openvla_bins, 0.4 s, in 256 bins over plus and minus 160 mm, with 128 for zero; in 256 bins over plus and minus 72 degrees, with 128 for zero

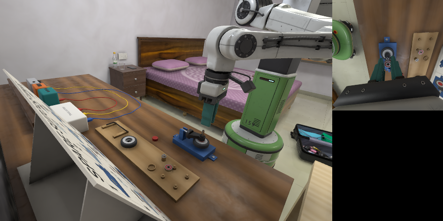R 130 29 521, -8 90 43, -58 31 -76, 20. Camera 370, 7 -90 -44

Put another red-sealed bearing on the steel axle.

129 130 130 128 128 128 0
